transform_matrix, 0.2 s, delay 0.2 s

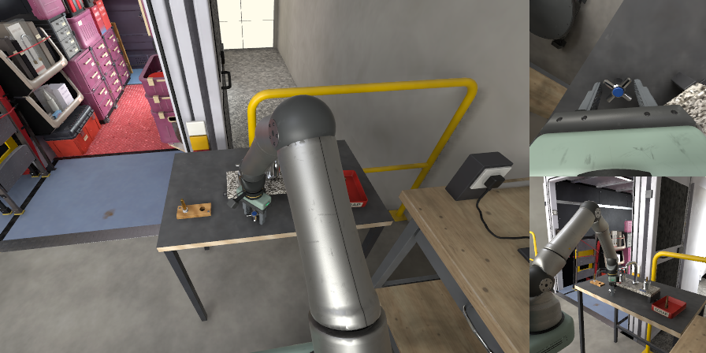R 552 94 21, 0 0 -100, 72 69 0, 59. Base. Head -8 44. Camera 14 138 735, 71 -11 -70, -15 -99 0
matrix: -0.693 0.721 0.004 0.552 0.721 0.693 -0.003 0.094 -0.005 0.001 -1.000 0.021; gripper: 0.059
base: 0.000 0.000 0.000
head: -0.147 0.770

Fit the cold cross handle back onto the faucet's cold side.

matrix: -0.698 0.716 0.004 0.551 0.716 0.698 -0.003 0.096 -0.005 0.001 -1.000 0.022; gripper: 0.024
